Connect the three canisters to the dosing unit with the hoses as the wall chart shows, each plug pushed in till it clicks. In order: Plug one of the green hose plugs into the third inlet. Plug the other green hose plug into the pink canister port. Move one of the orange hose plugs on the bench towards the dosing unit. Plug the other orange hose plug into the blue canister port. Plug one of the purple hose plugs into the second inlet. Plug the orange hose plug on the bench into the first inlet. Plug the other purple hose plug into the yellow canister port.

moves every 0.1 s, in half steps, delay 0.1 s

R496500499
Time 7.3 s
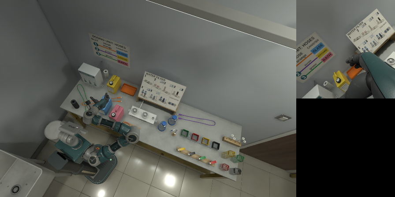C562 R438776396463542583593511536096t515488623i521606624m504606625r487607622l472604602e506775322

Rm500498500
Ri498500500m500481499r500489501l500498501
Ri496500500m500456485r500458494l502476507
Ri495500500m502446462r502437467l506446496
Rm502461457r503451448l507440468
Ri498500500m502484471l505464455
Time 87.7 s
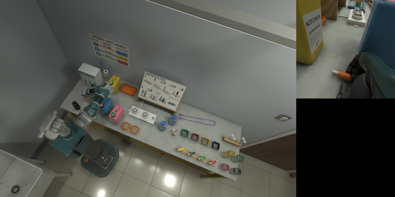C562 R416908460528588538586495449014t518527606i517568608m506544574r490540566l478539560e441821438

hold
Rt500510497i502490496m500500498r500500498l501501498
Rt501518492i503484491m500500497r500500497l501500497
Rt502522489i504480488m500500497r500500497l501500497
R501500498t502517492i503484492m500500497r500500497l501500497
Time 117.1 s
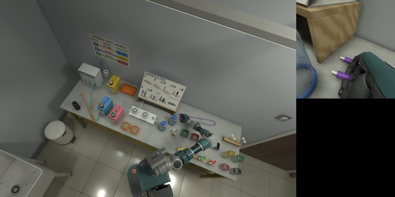C562 R633909406451587508508495600002t519535604i518561607m507543564r490540558l479540552e659807325

Rt499500501m500501501r500502500l500501500
Rt500505499i501493498m500500503r500501502l500500502
Rt501513494i503486493
R499502494t502521488i505480487m500500501r499500500l500500501
Rt502522487i504479486m500500498r500501498l500501498
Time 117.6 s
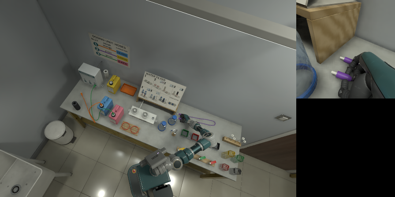C562 R633909406451587508508495600002t519535605i520560607m507544566r490542559l478540554e659807325

hold
Rm500501498r500501498
Rm500501498l500501499
hold
hold
R498484496e492480509
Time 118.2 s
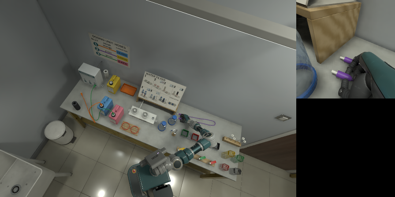C562 R633909406451587508508495600001t519536605i518560607m507545563r490543556l478542551e659807325

R498464496e495466504
R498438499e493446503
R501426496e488432504
R504410498502500501500e488424497
R511398495506502502500e488420485
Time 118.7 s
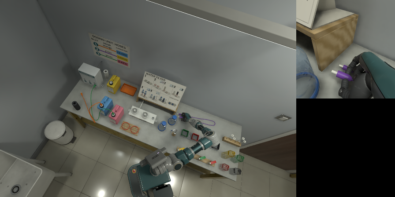C562 R634894406451587509508495600001t519536605i518560607m507545563r490543556l478542551e657792324

R517384492509502504500e486412474
R521374490514504504500
R524370489518506502500
R527370489521508504500
R527372489524510507500
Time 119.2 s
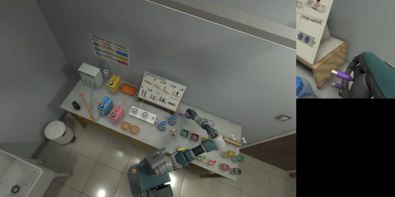C562 R639865404450584521513483598001t519536605i518560607m507545563r490543556l478542551e655774315

R526376486526510508500e494450436
R524376485529510507500e495458435
R524378485532510509500e499470432
R524380485534512510500e503484430
R525384483536512511500e507494431
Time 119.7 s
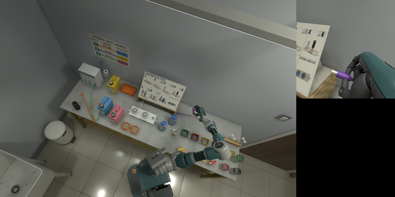C562 R647833402448572546524461589001t519536605i518560607m507545563r490543556l478542551e654761297

R524384482537512513500e509504432
R523388484541512515500e514514435
R521392483542514513500e515522441
R520394484543514514500e515526448
R518396483542516516500e514528457
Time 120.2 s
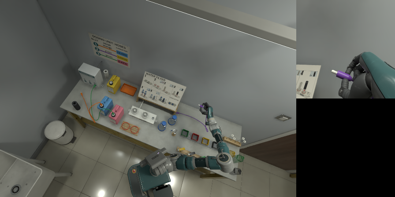C562 R654800398449541575541434564001t519536605i518560607m507545563r490543556l478542551e656763275

R517398485544516517500e514530464
R515398484545518515500e515530474
R515402484543518514500e514528483
R513402484542520516500e513524492
R513402484542522516500
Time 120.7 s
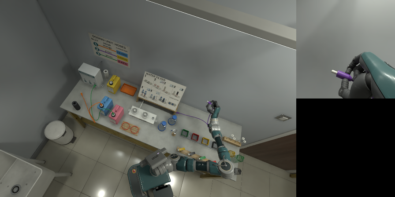C562 R659773395459502591558423528001t519536605i518560607m507545563r490543556l478542551e659769268

R510400485543524514500
R510400485542526513500
R510400485540526512500
R510398485538528511500e510514533
R508398484538532508500e510512540
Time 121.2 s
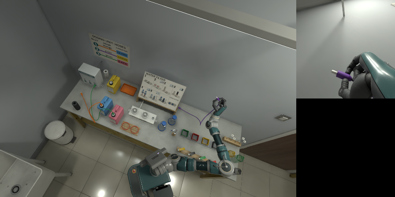C562 R664746391482465592568428486001t519536605i518560607m507545563r490543556l478542551e662774271

R505396484536534507500e510510547
R507394483533536508500e508510553
R507392483530538505500e504506555
R505390482527538503500e499500559
R505386482523540501500e499506564
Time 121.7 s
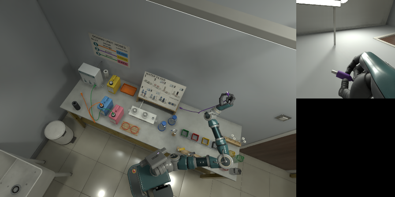C562 R667717386512440579560441446001t519536605i518560607m507545563r490543556l478542551e663775284

R504384479520540499500e498512568
R507382476517540497500e493504565
R508380474513540494500e475466548
R506376473509538494500e465446539
R498372470507536493500e456438534
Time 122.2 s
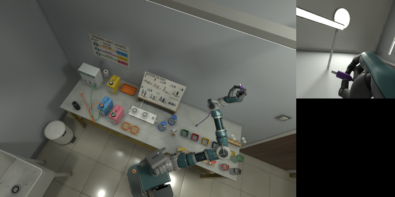C562 R671690381535431564538448423001t519536605i518560607m507545563r490543556l478542551e660773297

R499374473503536492500e455442532
R499380476500532493500e450442529
R498396477499522494500e457456529
R496416481499514497500e464468526
R498442489e475482524
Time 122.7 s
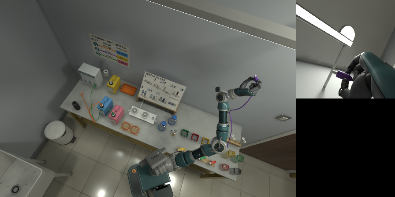C562 R671659375547428552513448416001t519536605i518560607m507545563r490543556l478542551e647756306

R498460492e484492521
R497480493
hold
R496498495
hold
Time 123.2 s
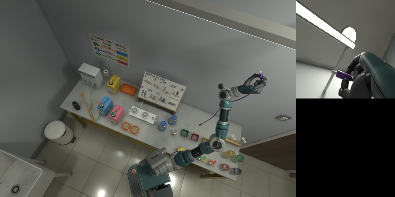C562 R671654374547428551513448416001t519536605i518560607m507545563r490543556l478542551e644755308

hold
hold
hold
hold
hold
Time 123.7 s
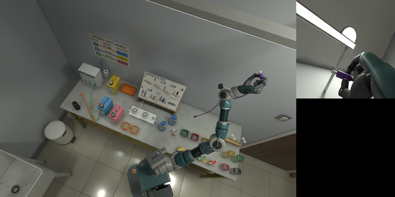C562 R671654375547428551512448416001t519536605i518560607m507545563r490543556l478542551e644754308

hold
hold
hold
hold
hold
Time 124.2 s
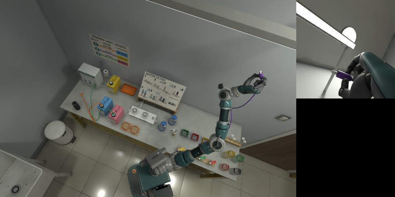C562 R671654375547428551512448416001t519536605i518560607m507545563r490543556l478542551e644754308

hold
hold
hold
hold
hold
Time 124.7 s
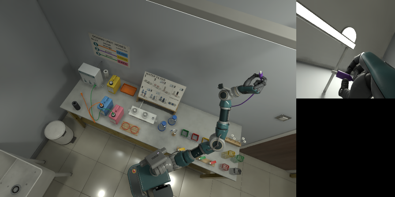C562 R671654375547428551513448416001t519536605i518560607m507545563r490543556l478542551e644754308

hold
hold
hold
hold
hold
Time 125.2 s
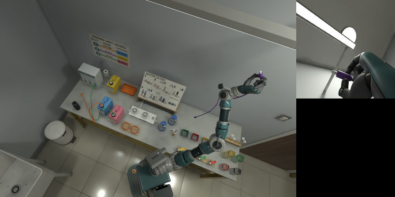C562 R671654375547428551513448416001t519536605i518560607m507545563r490543556l478542551e644754308

hold
hold
hold
hold
hold
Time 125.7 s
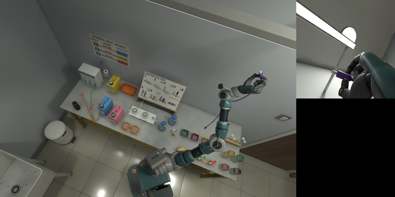C562 R671654375547428551513448416001t519536605i518560607m507545563r490543556l478542551e644754308

hold
hold
hold
hold
hold
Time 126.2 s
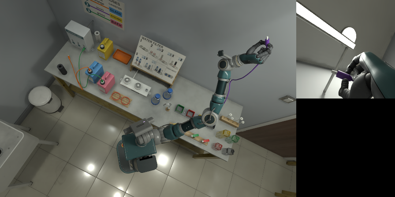C569 R656645376551428548506448415001t519536605i518560607m507545563r490543556l478542551e625746312

hold
hold
hold
hold
hold
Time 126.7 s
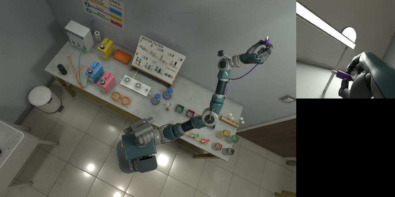C569 R656645376551428548506448415001t519536605i518560607m507545563r490543556l478542551e625746312

hold
hold
hold
hold
hold
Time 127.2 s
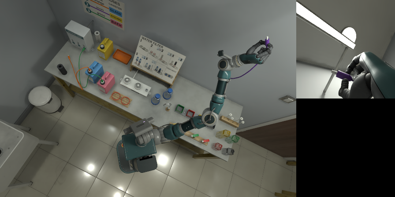C569 R656645376551428548506448415001t519536605i518560607m507545563r490543556l478542551e625746312

hold
hold
hold
hold
hold
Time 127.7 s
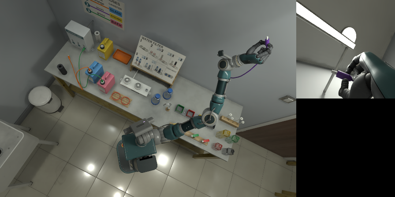C569 R656645376551428548506448415001t519536605i518560607m507545563r490543556l478542551e625746312

hold
hold
hold
hold
hold
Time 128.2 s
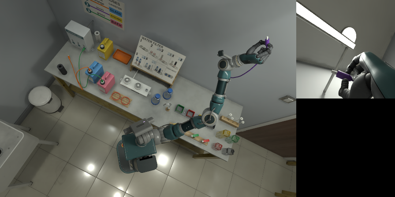C569 R656645376551428548506448415001t519536605i518560607m507545563r490543556l478542551e625746312

hold
hold
hold
hold
hold
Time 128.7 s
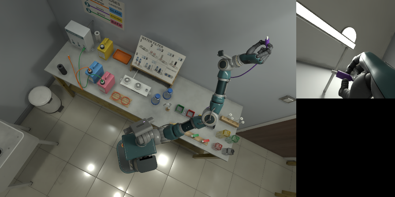C569 R656645376551428548506448415001t519536605i518560607m507545563r490543556l478542551e625746312

hold
hold
hold
hold
hold
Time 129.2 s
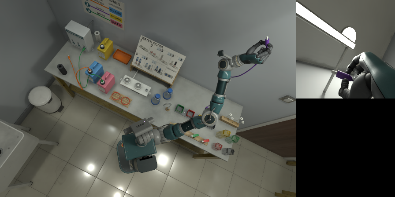C569 R656645376551428548506448415001t519536605i518560607m507545563r490543556l478542551e625746312

hold
hold
hold
hold
hold
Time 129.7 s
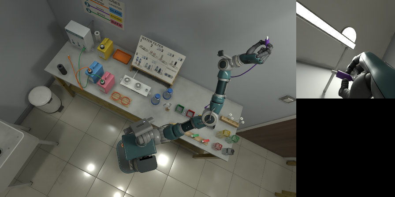C569 R656645376551428548506448415001t519536605i518560607m507545563r490543556l478542551e625746312

hold
hold
hold
hold
hold
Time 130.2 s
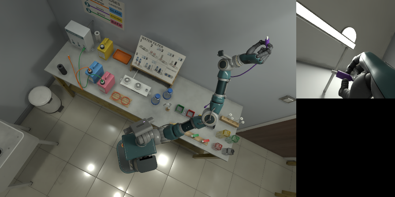C569 R656645376551428548506448415001t519536605i518560607m507545563r490543556l478542551e625746312

hold
hold
hold
hold
hold
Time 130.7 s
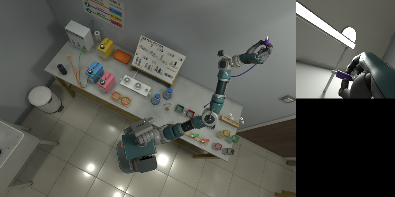C569 R656645376551428548506448415001t519536605i518560607m507545563r490543556l478542551e625746312

hold
hold
hold
hold
hold
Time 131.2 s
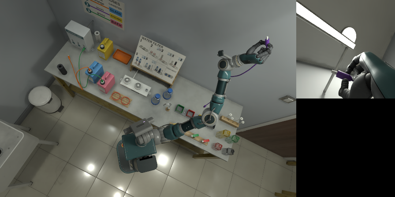C569 R656645376551428548506448415001t519536605i518560607m507545563r490543556l478542551e625746312

hold
hold
hold
hold
hold
R493494480499500497500
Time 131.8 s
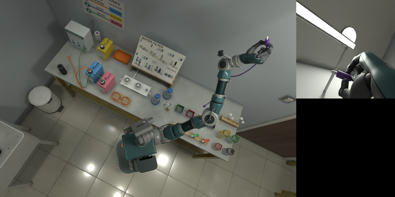C569 R656645376551428548506448415001t519536605i518560607m507545563r490543556l478542551e625746312

R486490463499502497500
R478484437500502496500
R470478417499504493500
R470470397499506486500
R474464382497510480500
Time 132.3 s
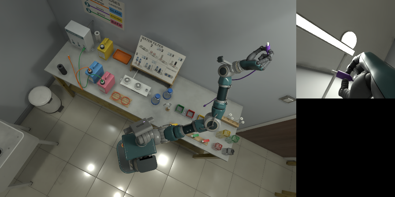C569 R651641360548426547500447415001t519536605i518560607m507545563r490543556l478542551e630749301

R478464375496512475500
R480464375497514473500e521524434
R484466377499514472500e514520437
R486466378500516470500
R489470380502518467500
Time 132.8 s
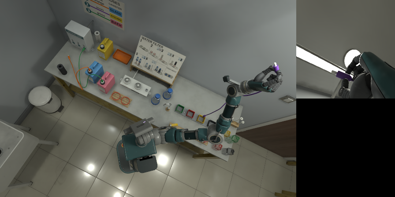C569 R646632328536417543477448418001t519536605i518560607m507545563r490543556l478542551e634754284

R491474381505520466500
R491478385508522465500e491498454
R489482389512522466500e484486455
R486488389518522464500e481480464
R483496395524522465500e480478478
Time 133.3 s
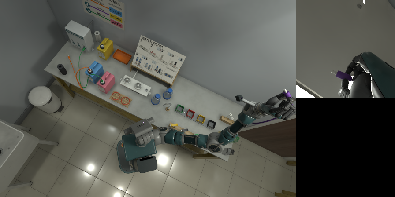C569 R644626298516406530448466422001t519536605i518560607m507545563r490543556l478542551e632753273

R482506405529522468500
R478514412534520471500
R471524420542518478500
R466532429547514485500
R464540441551508494500
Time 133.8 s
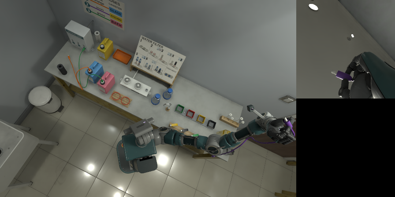C569 R638631273497400497431504428001t519536605i518560607m507545563r490543556l478542551e630750272

R460548448553506504500
R457554462553504511500
R453556469550502516500e524534515
R452558480549502523500e522530519
R451562484547502526500e521528521
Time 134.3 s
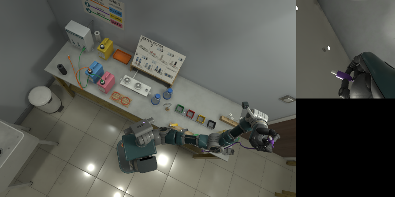C569 R629644262505410457427526437001t519536605i518560607m507545563r490543556l478542551e635757275

R452564492545502530500
R453564494543502533500
R452564501542504535500
R450566504540508536500
R450570507537510536500
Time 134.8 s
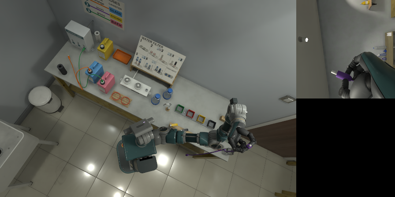C569 R617664259527441424417525451001t518536605i518560607m507545563r490543556l478542551e639763281

R451572510536510538500
R452574512535512540500
R448576515533512539500e507512513
R450578516531514540500e508518511
R449580518531514540500
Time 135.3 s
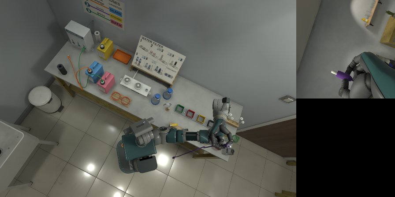C569 R605685262533477409407507464001t518536605i518560607m507545563r490543556l478542551e641766285

R450586520529516539500
R449588526524516539500
R450592529523518538500
R450594529523518538500
R451594530521518537500
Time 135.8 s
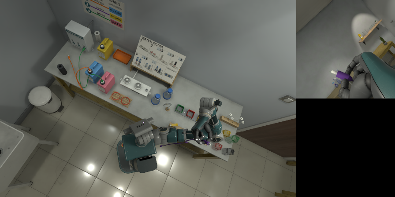C569 R593709269523508403405481476001t518536605i518560607m507545563r490543556l478542551e645777293

R454590529517518535500
R461576524513516530500
R471560518510514524500
R480544512506510517500e486578586
R487532507505506512500e481566579
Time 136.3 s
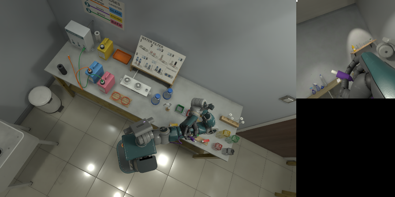C569 R585729275508522403410460484001t518536605i518560607m507545563r490543556l478542551e646796311

R492516502e487542552
hold
hold
hold
hold
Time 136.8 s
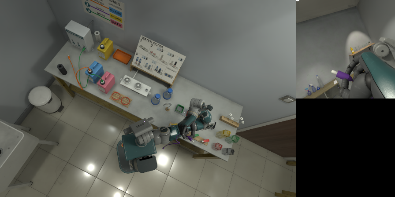C569 R584731275506523403410458484001t518536605i518560607m507545563r490543556l478542551e644801317

B501500500
B503502502
B508504506
B513506510
B518508513
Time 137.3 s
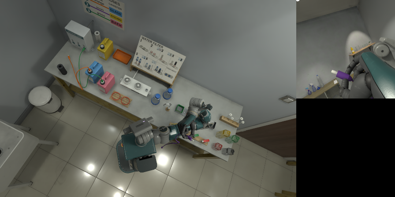C569 R582731278507524403411458483001t518536605i518560607m507545563r490543556l478542551e642800321

B523510516
B527512519
B531514523
B535516526
B539518529
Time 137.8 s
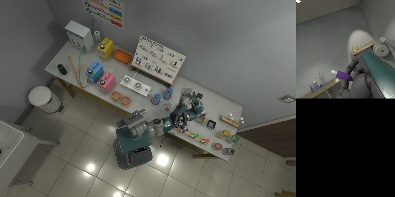C569 R572731294514524404412458477001t518536605i518560607m507545563r490543556l478542551e628800341

B543520531
B547522534
B550524536
B553526539
B555527541
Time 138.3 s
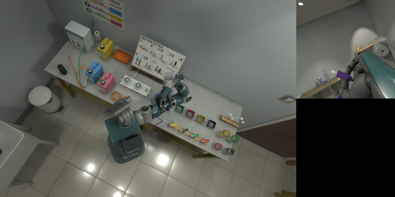C569 R550731321526523406416458466001t518536605i518560607m507545563r490543556l478542551e600800374

B558528543
B560529544
B563530546
B564531547
B566532548
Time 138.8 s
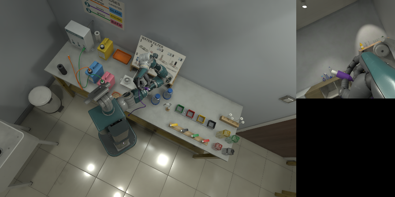C569 R522731347539523411421458454001t518536605i518560607m507545563r490543556l478542551e569800403

B566533549
B567533550
B567533550
B567533549
B567533549
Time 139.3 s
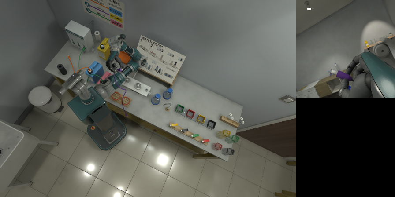C569 R482731374554523419431458441001t518536605i518560607m507545563r490543556l478542551e519800437

B566532549
B565532548
B564531547
B562530546
B560529544
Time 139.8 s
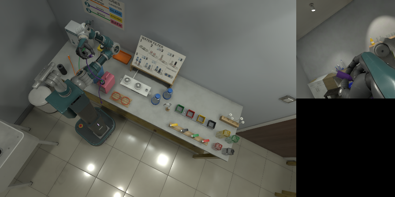C569 R439731393567523430442458430001t518536605i518560607m507545563r490543556l478542551e464800462

B558528542
B556527540
B553525539
B549523537
B546522534
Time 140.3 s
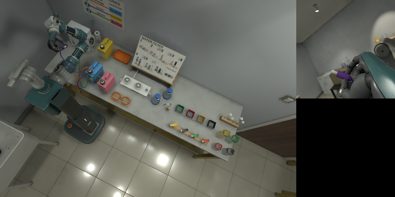C569 R401731403577523441453458422001t518536605i518560607m507545563r490543556l478542551e414800475

B542520531
B539518528
B535516525
B531514522
B526512519
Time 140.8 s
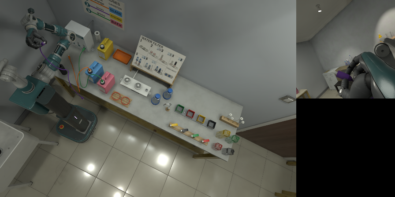C569 R373731406583523449461458418001t518536605i518560607m507545563r490543556l478542551e377801480

B521510516
B517508513
B513505509
B508503505
hold
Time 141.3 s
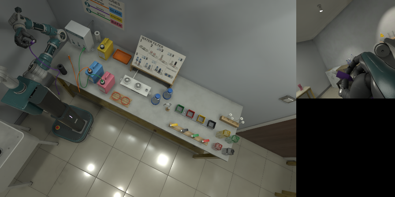C569 R360731407585523453465458416001t518536605i518560607m507545563r490543556l478542551e357801480

hold
hold
hold
hold
R507506495
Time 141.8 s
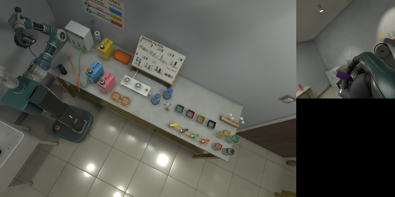C569 R360731407585523453465458416001t518536605i518560607m507545563r490543556l478542551e357801480

R522518498499502502500
R531546515498502503500
R534572537496500507500
R542588553491498516500e405630477
R549590559486498524500e425616465
